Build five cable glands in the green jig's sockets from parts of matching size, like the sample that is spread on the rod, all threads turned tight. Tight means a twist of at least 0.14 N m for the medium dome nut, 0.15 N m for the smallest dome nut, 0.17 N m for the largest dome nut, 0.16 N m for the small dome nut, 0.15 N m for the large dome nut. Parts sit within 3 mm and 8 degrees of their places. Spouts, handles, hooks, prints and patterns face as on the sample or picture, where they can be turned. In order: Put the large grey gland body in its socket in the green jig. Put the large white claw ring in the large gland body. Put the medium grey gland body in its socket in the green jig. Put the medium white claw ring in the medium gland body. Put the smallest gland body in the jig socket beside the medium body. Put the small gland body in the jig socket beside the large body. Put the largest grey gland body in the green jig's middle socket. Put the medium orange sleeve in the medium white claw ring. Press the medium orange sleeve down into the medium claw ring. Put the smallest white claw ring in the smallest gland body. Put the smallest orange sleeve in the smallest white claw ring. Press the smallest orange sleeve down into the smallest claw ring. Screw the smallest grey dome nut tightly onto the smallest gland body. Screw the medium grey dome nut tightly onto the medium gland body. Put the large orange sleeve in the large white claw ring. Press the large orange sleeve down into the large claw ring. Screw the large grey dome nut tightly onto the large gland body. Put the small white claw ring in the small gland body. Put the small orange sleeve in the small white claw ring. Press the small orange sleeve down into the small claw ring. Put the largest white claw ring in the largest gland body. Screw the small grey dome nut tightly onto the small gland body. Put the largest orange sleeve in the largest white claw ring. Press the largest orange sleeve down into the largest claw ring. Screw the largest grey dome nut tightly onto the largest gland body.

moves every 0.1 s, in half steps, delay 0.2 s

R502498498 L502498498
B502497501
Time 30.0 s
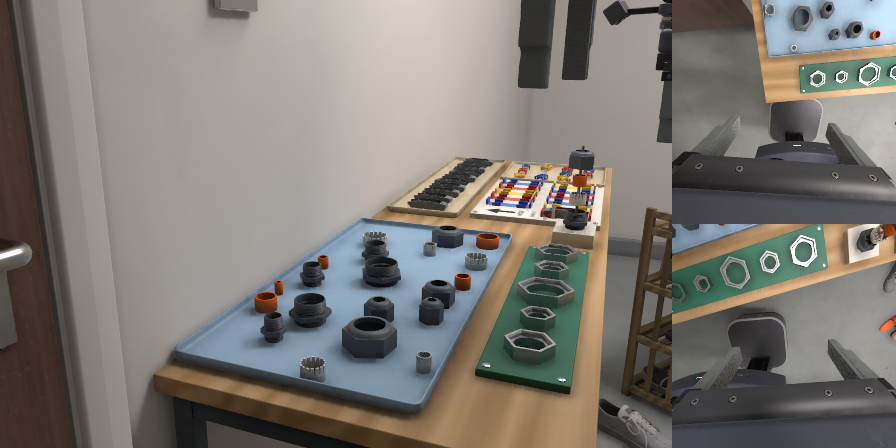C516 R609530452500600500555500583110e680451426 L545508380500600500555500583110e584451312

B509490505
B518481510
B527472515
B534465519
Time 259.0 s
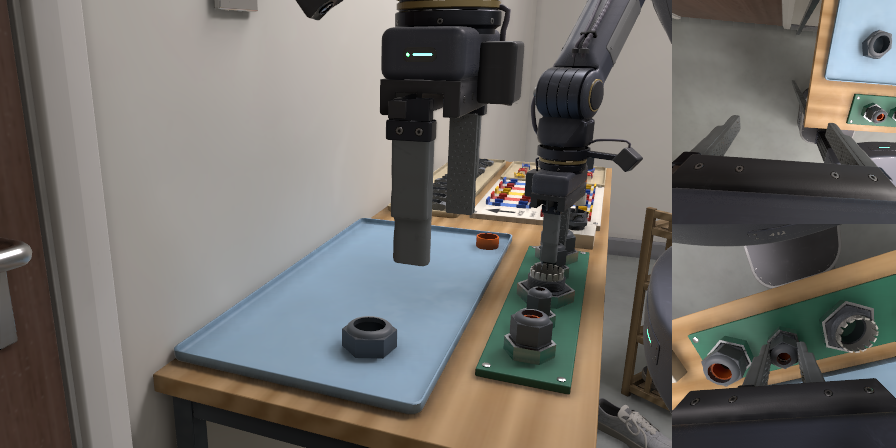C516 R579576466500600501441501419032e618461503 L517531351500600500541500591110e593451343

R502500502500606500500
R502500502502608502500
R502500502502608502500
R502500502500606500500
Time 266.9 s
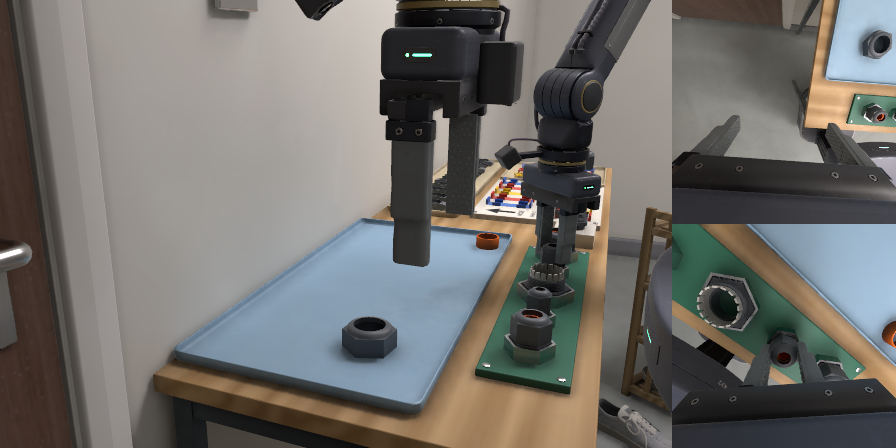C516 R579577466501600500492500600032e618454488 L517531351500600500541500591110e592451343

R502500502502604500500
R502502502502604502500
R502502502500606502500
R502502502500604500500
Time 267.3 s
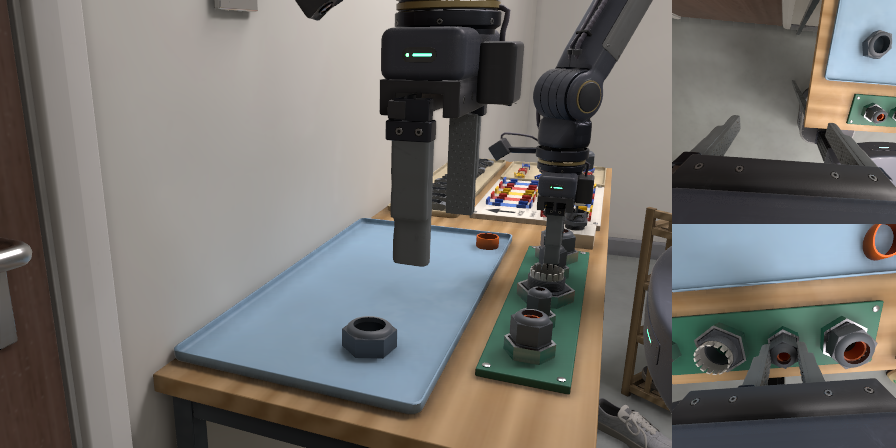C516 R579577466501600500556499583032e618452482 L517531351500600500541500591110e592451343

R502502502500604500500
R502502500502602500500
R502502500502604500500
R502502500500604500500
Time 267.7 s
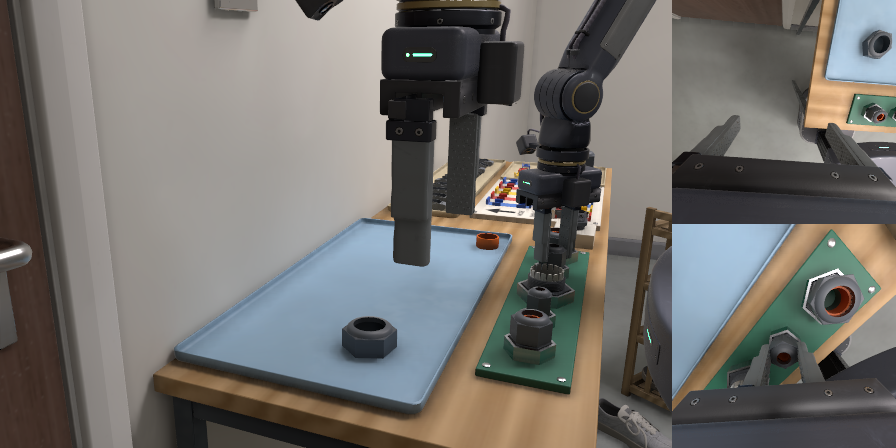C516 R579577466500600500598500519032e618451476 L517531351500600500541500591110e592451343

R502502502500600502500e495498470
R502502500502588502500
R502502500500572500500
R502502502500552500500
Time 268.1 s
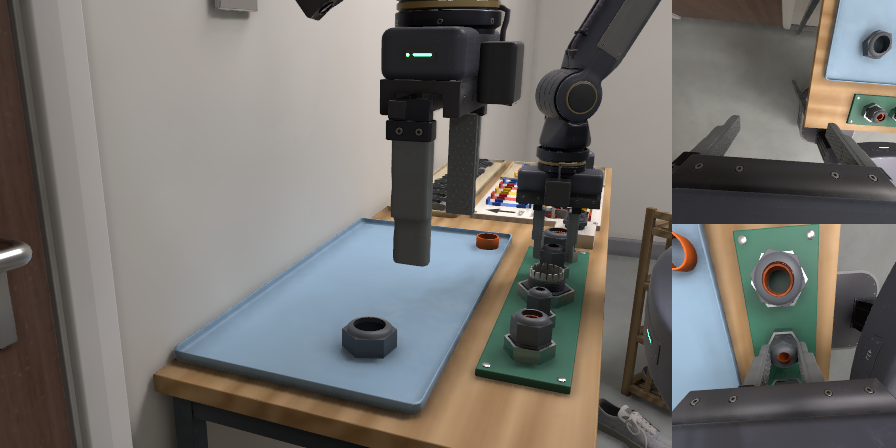C516 R579577466500600501585500447032e618450469 L517531351500600500541500591110e592451343

R502502502500534500500
R502502500500518500500
R502502500500508500500
hold
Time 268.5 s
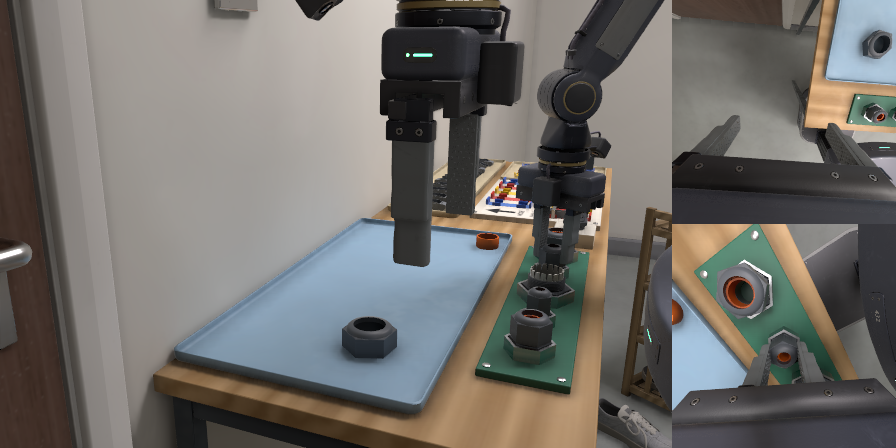C516 R579577466500600501563500422032e618450466 L517531351500600500541500591110e592451344

hold
R502502500500502500512
hold
hold
hold
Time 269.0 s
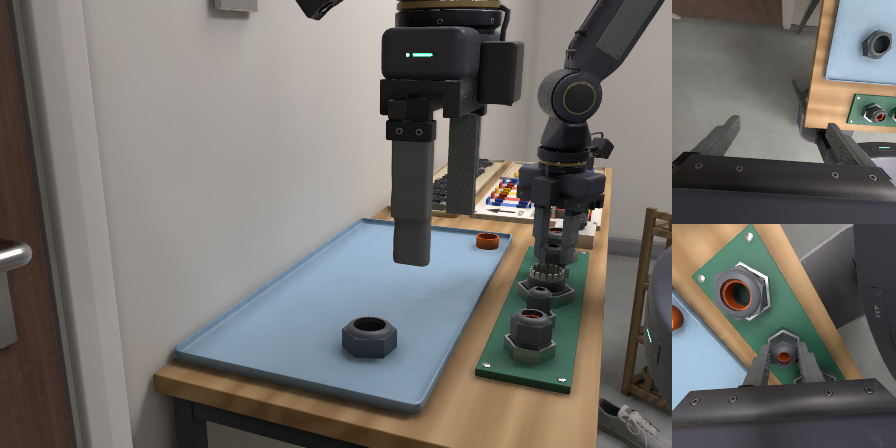C516 R579577466500600501562500421032e618450466 L517531351500600500541500591110e592451344

hold
hold
R502498502500476500500
R502498502500432500500
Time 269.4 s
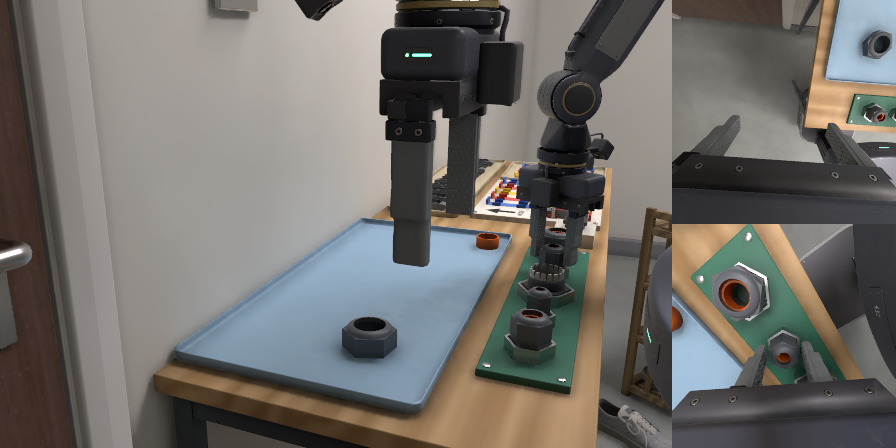C516 R579577466500600501561500421044e617450466 L517531351500600500541500591110e592451343

R502498500500400500500
R502500500500392500500
R502500500500392500500
R502498502500392498500
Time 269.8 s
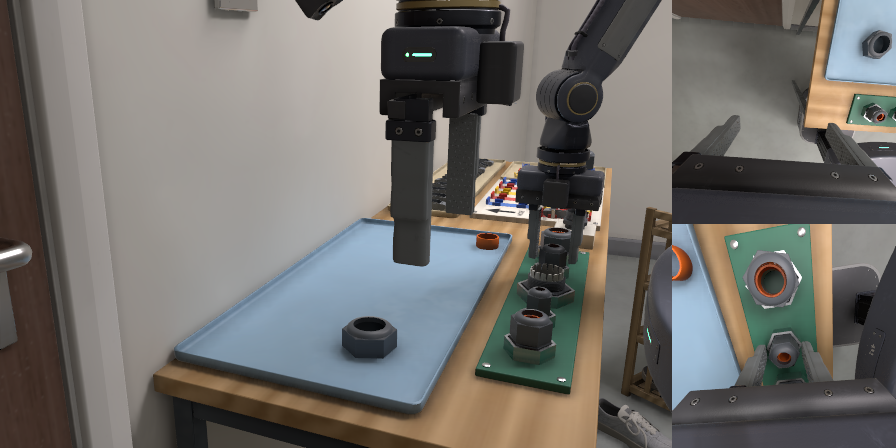C516 R579577466500600501597500474044e618451472 L517531351500600500541500591110e592451343

R502498502500390498500
R502500500500392500500
R502488500500416500500
R504468499500458500500
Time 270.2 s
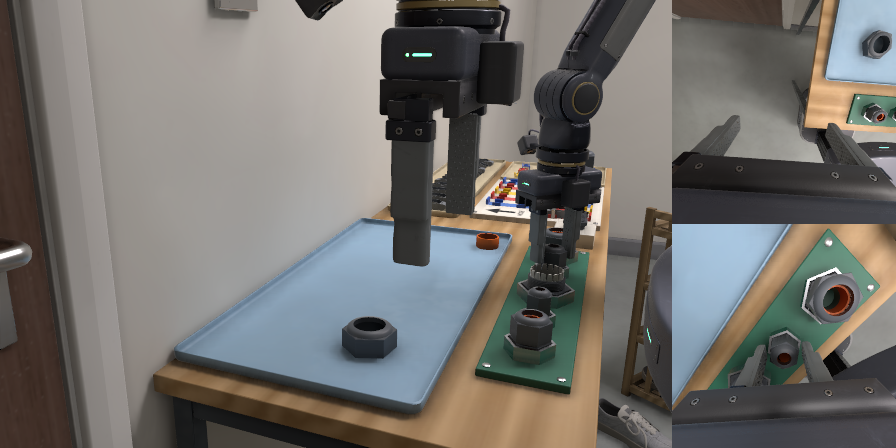C516 R579577466500600501585499553044e618452479 L517531351500600500541500591110e592451343

R498454514500486500500
R488450540500488500500
R476462567498484500508
R471480586498478500500
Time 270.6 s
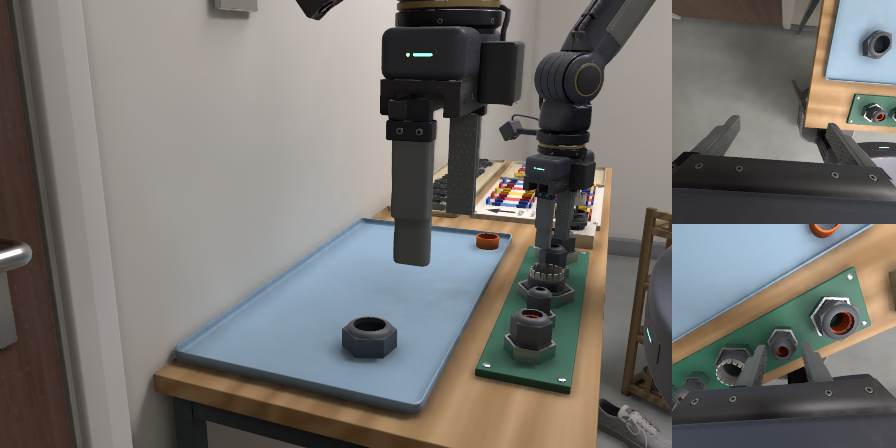C516 R578568470500600501570499571044e626451484 L518531351500600500541500591110e592451343

R468494594500474500500
R468500594502472500500
R470508592502472500500
R470518590500474502500
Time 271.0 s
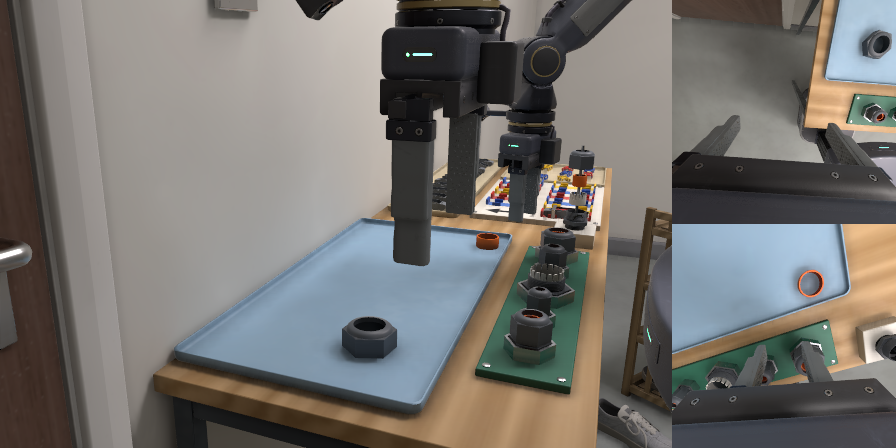C516 R570566491501600500554500584052e626453491 L517531351500600500541500591110e592451343

R475528573500478502500
R487532545500484502500
R495526517502490500500
hold
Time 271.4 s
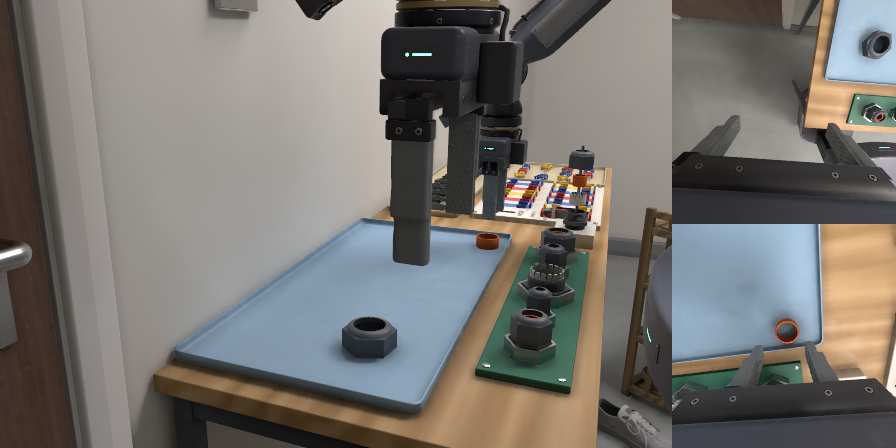C516 R565572504500600499542501591052e620457497 L517531351500600500541500591110e593451343

hold
R502498500500500502500
hold
hold
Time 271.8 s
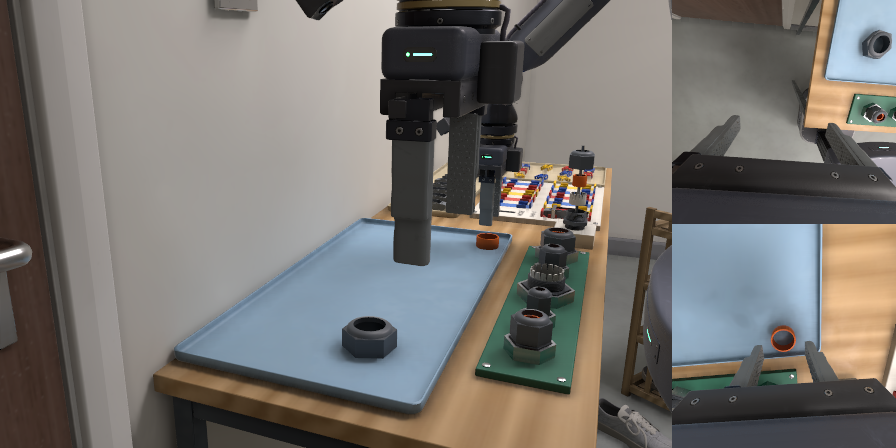C516 R565573505500600500540500592052e618458497 L518531351500600500541500591110e593451343

R502516498
R502532498
R502534500
R502526502
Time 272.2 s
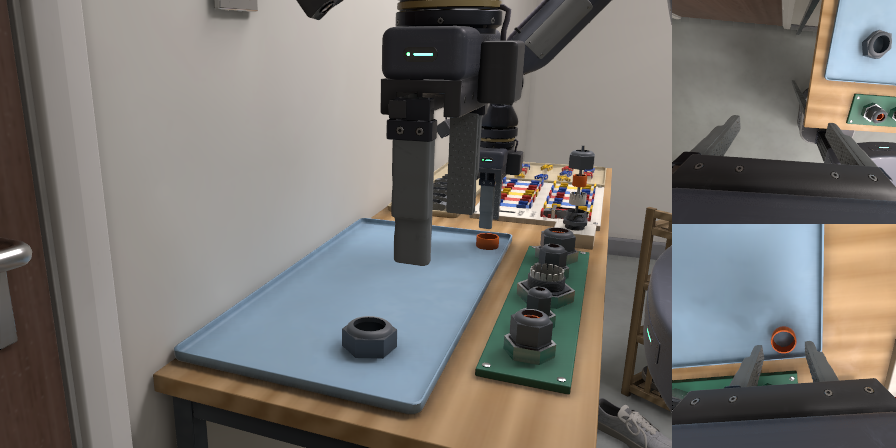C516 R565577505500600500540500592052e616459498 L518531351500600500541500591110e593451343

R502518500
R502512500500500500481
R502506500
hold
